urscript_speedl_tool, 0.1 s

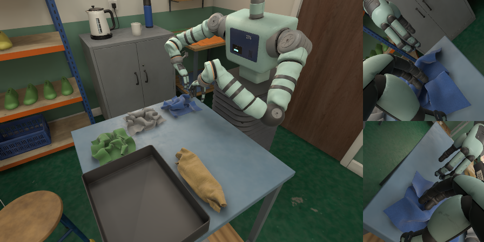R 6 503 984, 0 100 0, 42 0 -91, 48, tips 13 9 105, 18 69 106, 3 70 105. L 74 503 850, 0 100 0, 62 0 -78, 48, tips 13 -9 104, 18 -70 105, 3 -69 105. Base. Camera 576, -1 60 80, 100 1 0

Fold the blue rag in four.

speedl(in_tool([0.044, 0.003, 0.022, -0.01, -0.04, -0.37]), a=5) # right
rq_move(104) # right
set_thumb([0.000, 0.000, 0.000]) # right
set_index([0.000, 0.000, 0.000]) # right
set_middle([0.000, 0.000, 0.000]) # right
speedl(in_tool([0.048, -0.024, 0.016, 0.00, 0.00, 0.32]), a=5) # left
rq_move(102) # left
set_thumb([0.000, 0.000, 0.000]) # left
set_index([0.000, 0.000, 0.000]) # left
set_middle([0.000, 0.000, 0.000]) # left
set_base([0.000, 0.000, 0.00])
